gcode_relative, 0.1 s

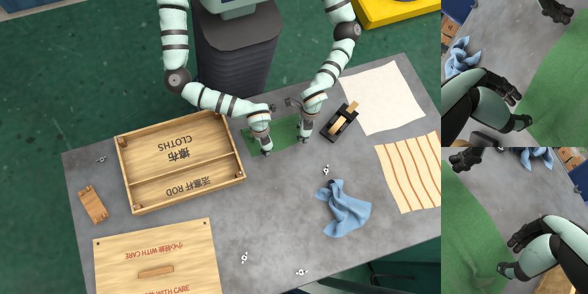R 531 -75 896, -24 -5 -97, 95 20 -25, 26, tips 13 20 104, 18 59 105, 3 59 105. L 527 79 897, -24 6 -97, -95 20 25, 26, tips 13 -20 105, 18 -59 105, 3 -59 105. Base. Camera 859 -358 2091, -29 10 -95, 31 95 1

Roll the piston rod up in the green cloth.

T1 G91 G1 X2.2 Y0.0 Z5.9 A0.5 B-1.1 C0.0 S26.0
T2 G91 G1 X2.2 Y-0.1 Z4.9 A-0.1 B-1.2 C0.0 S25.9
